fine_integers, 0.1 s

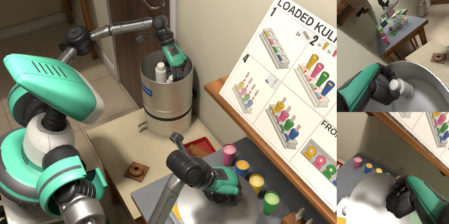R 456 -461 1024, 1 0 -100, 99 -16 0, 25, tips 15 26 124, 21 66 125, 4 66 125, -12 61 122, -28 63 109. L 636 132 896, 0 1 -100, -10 100 1, 27, tips 15 -27 124, 25 -69 125, 6 -69 125, -10 -43 56, -22 -42 51. Base. Camera 113 -866 1887, 31 61 -73, 88 -47 -2
45595,-46125,102425,23912,20343,76,2518,1514,2590,12396,2133,6571,12513,413,6645,12495,-1239,6094,12181,-2798,6290,10933,63600,13189,89633,-1494,31380,172,2689,1549,-2668,12433,2470,-6861,12548,625,-6855,12533,-1001,-4345,5562,-2173,-4152,5100,0,0,0

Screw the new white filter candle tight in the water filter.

45563,-46075,102512,23905,20336,70,997,1647,5084,11596,2025,5264,12107,442,5538,12028,-1240,6089,12183,-2792,6287,10934,63574,13138,89607,-8881,30202,135,2992,1540,-2503,12438,2452,-6867,12538,628,-6941,12530,-1041,-4307,5549,-2099,-4068,5188,-9,7,3
